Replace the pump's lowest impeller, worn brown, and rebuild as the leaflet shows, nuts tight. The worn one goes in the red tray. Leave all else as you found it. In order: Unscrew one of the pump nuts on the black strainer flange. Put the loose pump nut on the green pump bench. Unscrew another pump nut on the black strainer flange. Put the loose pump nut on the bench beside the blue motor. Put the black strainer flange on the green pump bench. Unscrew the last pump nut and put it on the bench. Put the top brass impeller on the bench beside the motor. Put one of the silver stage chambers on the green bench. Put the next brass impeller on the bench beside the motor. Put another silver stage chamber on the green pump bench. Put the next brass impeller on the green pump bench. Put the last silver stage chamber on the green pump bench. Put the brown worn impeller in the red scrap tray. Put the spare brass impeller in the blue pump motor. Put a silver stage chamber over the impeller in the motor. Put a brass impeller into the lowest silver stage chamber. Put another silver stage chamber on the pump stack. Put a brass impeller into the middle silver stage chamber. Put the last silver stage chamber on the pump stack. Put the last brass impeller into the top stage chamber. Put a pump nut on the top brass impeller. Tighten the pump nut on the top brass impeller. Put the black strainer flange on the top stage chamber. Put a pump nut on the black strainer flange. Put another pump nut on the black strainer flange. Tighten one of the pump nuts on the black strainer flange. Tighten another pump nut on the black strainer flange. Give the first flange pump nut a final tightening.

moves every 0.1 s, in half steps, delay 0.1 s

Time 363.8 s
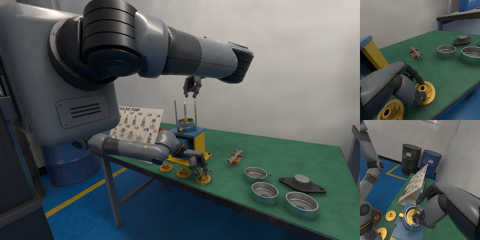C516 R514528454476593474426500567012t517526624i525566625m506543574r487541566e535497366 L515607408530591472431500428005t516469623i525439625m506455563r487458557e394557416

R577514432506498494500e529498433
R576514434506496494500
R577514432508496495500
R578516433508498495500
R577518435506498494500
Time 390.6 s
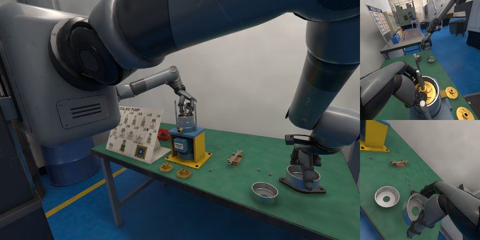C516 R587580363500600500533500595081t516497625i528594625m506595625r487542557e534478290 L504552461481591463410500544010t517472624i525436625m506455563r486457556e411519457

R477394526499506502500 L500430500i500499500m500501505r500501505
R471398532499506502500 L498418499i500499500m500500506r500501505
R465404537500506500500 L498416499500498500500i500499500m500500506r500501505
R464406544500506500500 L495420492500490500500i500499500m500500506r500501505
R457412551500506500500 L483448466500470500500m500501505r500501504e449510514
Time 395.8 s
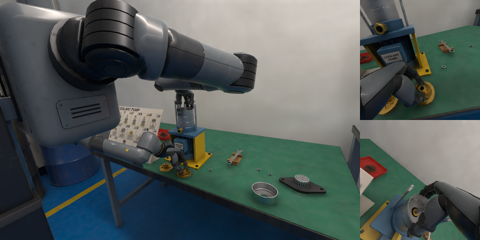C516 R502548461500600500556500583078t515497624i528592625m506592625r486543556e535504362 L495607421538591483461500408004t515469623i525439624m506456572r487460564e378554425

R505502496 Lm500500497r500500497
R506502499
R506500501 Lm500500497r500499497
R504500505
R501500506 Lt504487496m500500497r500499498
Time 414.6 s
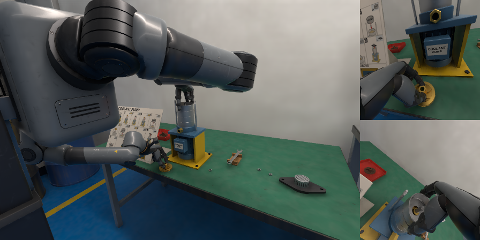C516 R502541461500600500556500583078t517501624i528595625m506595625r486543556e535503362 L472607436541591496490500401005t515470623i525441625m506456568r487460560e362558394

R500506504
R498506503 Lm500500497r500499498
R500506500
hold
R503506499
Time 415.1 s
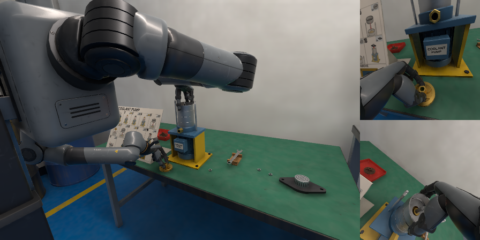C516 R502542461500600500557500582078t516500624i528595625m506595625r486543556e535503363 L472607436541591496489500401005t515470623i525441625m506456564r487458557e362558394

hold
hold
R501500506494500494500 Lt505486496m500499500r500499500
R500498507489500491500
R498498508493500493500
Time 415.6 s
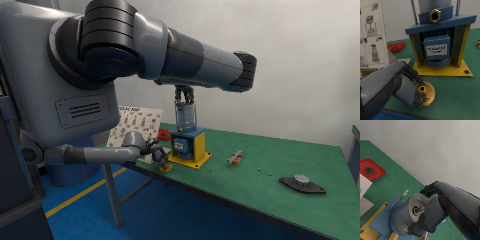C516 R502541461502600499557500582078t516500624i528595625m506595625r486543556e535503364 L472607436541591496489500401005t515470623i525441625m506456564r487458556e362558394

R495500504
R496502500
R496504495
R499504494
R500504496t503512501
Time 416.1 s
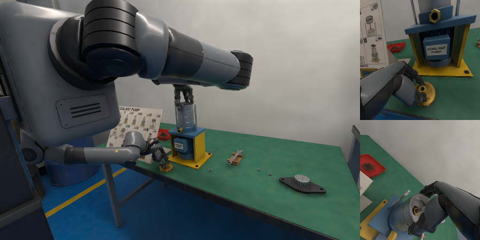C516 R502541461505600496557501582078t516501624i528595625m506596625r486543556e534502365 L472607436541591496489500401006t516470623i525441625m506455564r486457556e362558394

R505506496
R508506498
R508506502
R505502508t499511501
R502502508
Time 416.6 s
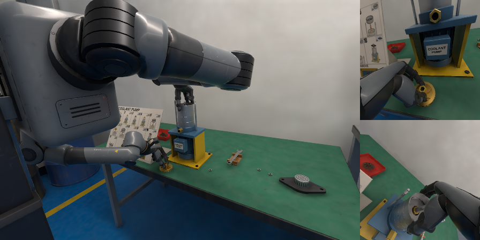C516 R502542461505600495556501583078t518501624i528595625m506595625r486543556e534503365 L472607436541591496490500401006t516470623i525441625m506455564r486457556e362558394

R498502508
R497502505
R496502502
R497502501
R501502498
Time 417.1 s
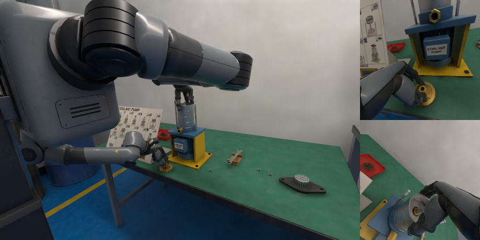C516 R502542461505600495557501582078t516500624i528594625m506594625r486543556e534503366 L472607436541591496489500401006t516470623i525441625m506455564r486457556e362558394

Rt502513501i500497500
hold
R500502500
hold
R500498500
Lt505486496
hold
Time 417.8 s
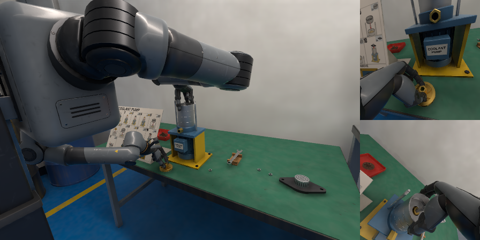C516 R502542461505600495557501582078t517501624i528595625m506595625r486543556e534503365 L472607436541591496490500401006t516470623i525441625m506455564r486457556e362558394

hold
R500498500
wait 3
Rt501511501
R500502500t500505500i500498500m500497500
R500504500t500499500i500501500m500501500
R500504500
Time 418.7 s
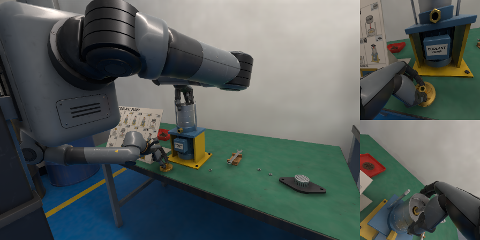C516 R502542461505600495557501582078t517501624i528595625m506595625r486543556e534503365 L472607436541591496489500401006t517470623i525441625m506455564r486457556e362558394

Rt500499500i500502500m500502500
Rt500498500i500502500m500502500
Rt500497500i500504500m500504500
Rt500491499m500508500r500498504
Ri500503500r500499505
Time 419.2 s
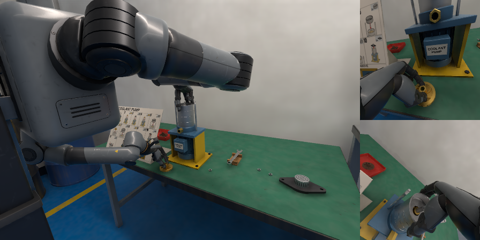C516 R502543461505600495557501582085t517497624i528599625m506599625r486543556e534503365 L472607436541591496489500401006t517470623i525441625m506455564r486457556e362558394

Ri500504499m500504500r500499505
Rr500499506
hold
Rr500499504
hold
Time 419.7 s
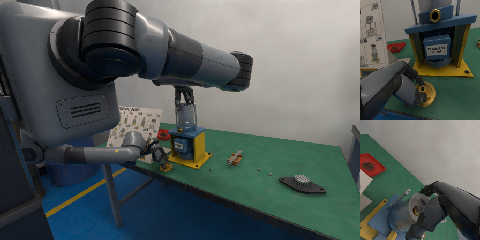C516 R502543461505600496557501582096t517489623i529604624m506605625r487541564e534503365 L472607436541591496489500401006t517470623i525441625m506455564r486457556e362558394

Rt500499500
hold
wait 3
L500486500
R500500500 L500466500
L497442493
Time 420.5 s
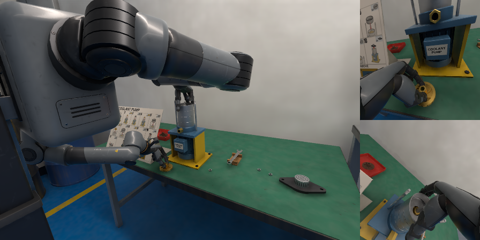C516 R502543461505600496557501582096t516489622i529604624m506605625r487540566e534503365 L472606436541591496490500401006t517470623i525441625m506455564r486457556e362558394

L491422485
L488406481499508502500e485496502
L488398481499520502500e480494521
R499484502 L492394490500534500500e482494541
R499460502 L499390502500544500500e491494560
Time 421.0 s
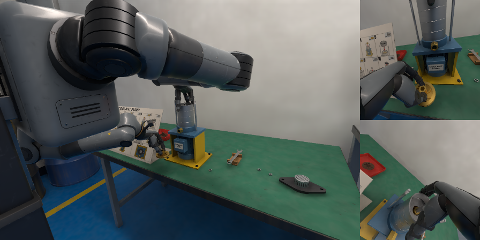C516 R502543461505600496557501582096t516489622i529604624m506605625r487540566e534503365 L470584433541591493483500401006t517470623i525441625m506455564r486457556e359557394

R504440498 L506388509500550500500e506492579
R511428493500498500500 L513388510500554500500
R536450480500496500500 L518392513499558502500e547496580
R565488463499494502500 L523392519499560502500e583508556
R584516451501494503500 L534396525500566500500e603500565
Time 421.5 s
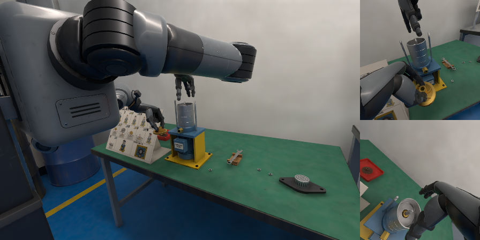C516 R505529459505600496555500583096t516489622i529604624m506605625r487540566e536497363 L471555434533591475440500420006t517470623i525441625m506455564r486457556e362555413

R590524449501494503500 L542402531500570500500e606478595
R587528450499494502500 L549412539499572502500e606456607
R585528453500494500500 L555422548497572501500t503486496e608440599
R583528452502494501500 L564436556498572499500
R584526451501494503500 L573450557498574499500e591404589
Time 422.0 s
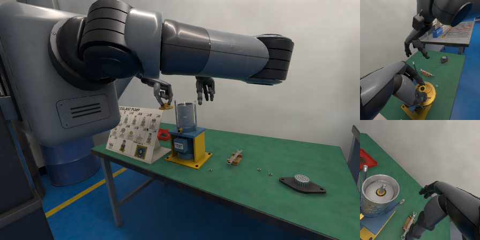C516 R529535446504600496550501587096t516489622i529604624m506605625r487540566e544498340 L482531443510591460403499474006t517470623i525441625m506455564r486457556e391548437

R587528450501494503500 L578464560498570499500e585392580
R587528450502494501500 L579480562501562498500e587390558
R583532452502494501500 L566496552501552498500e573400538
R582536454502494501500 L545510534501538498500e551426520
R578544454500494500500 L521516520500522500500
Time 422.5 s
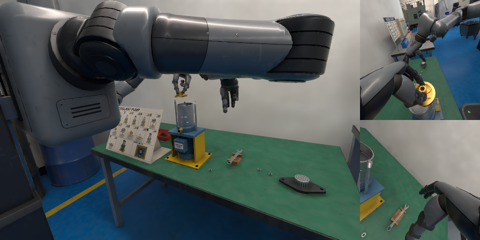C516 R552543433503600498545501590096t516489622i529604624m506605625r487540566e545495321 L501523458485591461407500536006t517470623i525441625m506455564r486457556e414519455

R574550456500494500500 L506510509
R569560460501494503500
R562568463501492503500 L499502502501498498500
R555576468502492501500e497512493
R547584473502494501500
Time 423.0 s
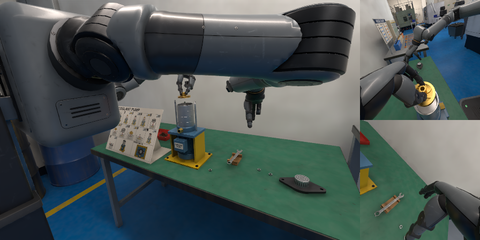C516 R572558422501600498538501592096t516489622i529604624m506605625r487540566e543496313 L504525461481591463411500545006t517470623i525441625m506455564r486457556e418514456

R539590479502494501500
R529596483502492501500
R522594488502492501500
R514590492500494500500
R507574497501496498500
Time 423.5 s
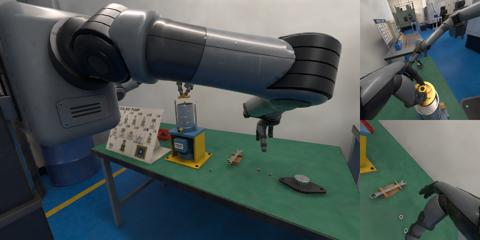C516 R582583416500600499532501595096t516489622i529604624m506605625r487540566e542505316 L504525461482591463411500545006t517470623i525441625m506455564r486457556e418515456

R501554498 L498498499
R501532498500498500500
R501512498
hold
hold
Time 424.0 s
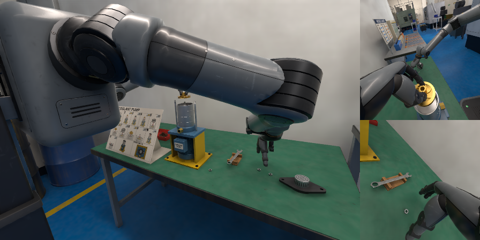C516 R583596416500600500529501596096t516489622i529604624m506605625r487540566e541511320 L504525461482591463411500545006t517470623i525441625m506455564r486457556e418515456

hold
Rm500498500
Ri500501500m500483498
Rt500499500m500454484
Rm500444461
Rm500460455
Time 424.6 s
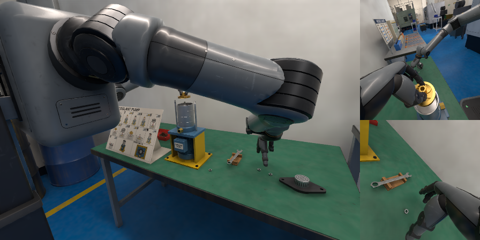C516 R583596416500600499529501596084t516488622i529605624m506572617r487540566e541511320 L504525461482591463411500545006t517470623i525441625m506455564r486457556e418515456

Rt501499500
hold
Rm500499495
hold
L500502500
L500506500
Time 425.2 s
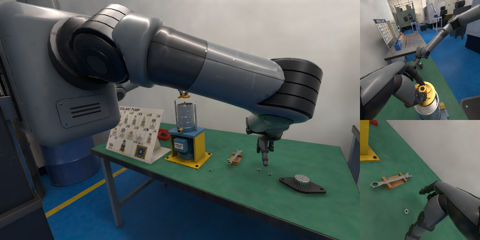C516 R583596416500600499529501596071t517487622i529605624m506544575r487540566e541511320 L504525461482591463411500545006t517470623i525441625m506455564r486457556e418515456

L500510500
L500510500
L500510500
L500510500
L500510500
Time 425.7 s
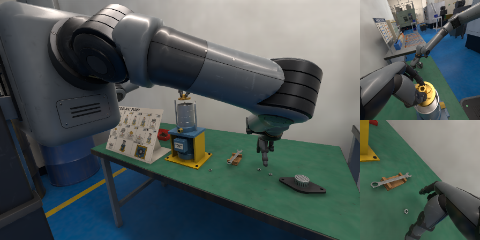C516 R583596416500600499529501596071t517487622i529605624m506544575r487540566e541511320 L504527461482591463411500545006t517470623i525441625m506455564r486457556e418516456

L500510500
L500510500
L500510500
L500510500
L500510500
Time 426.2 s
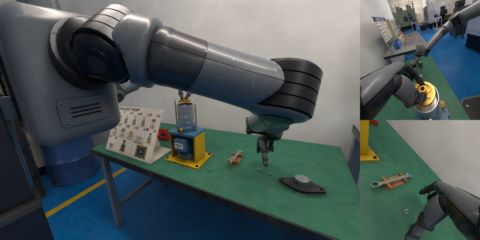C516 R583596416500600499529501596071t517487622i529605624m506544575r487540566e541511320 L504531461482591463411500545006t517470623i525441625m506455564r486457556e418517455

L500510500
L498510499
L498510499
L500510500
L500508500
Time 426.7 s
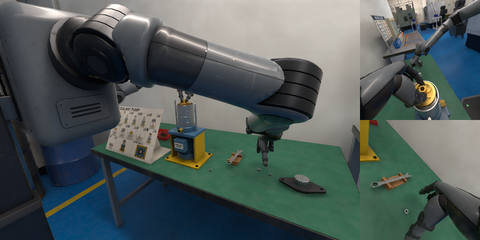C516 R583596416500600500529501596071t517487622i529605624m506544575r487540566e541511320 L504534461482591463411500545006t517470623i525441625m506455564r486457556e417518455

hold
hold
Rt500502500
R500502500t499507502i499494501 L499506502
R500506500t500513502i499489501 L499516502
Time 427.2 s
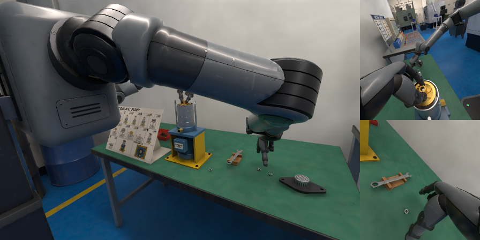C516 R583596416500600500529501596070t517488622i529605624m506544575r487540566e541511320 L504535461482591463411500545006t517470623i525441625m506455564r486457556e417519455

R500508500t500514502i499489501 L500516500
R500506500t500510500i499488495 L502512501
R499506502t500505500i499488491 L501510503
R500506500i499488486 L499510502
R500508500t500501496i500489488
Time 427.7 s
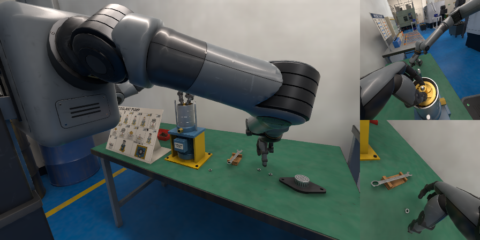C516 R583598416500600500529500596043t517504625i527584618m506544575r487540566e540512320 L504538461482591463411500545006t518470623i525441625m506455564r486457556e417520454

R499508502t500506491i499490493 L501502503
R499506502t500511484i499490497
R500506500t500510486i499490499
R500508500t500509492i500495500
R500508500t500510497i500495500
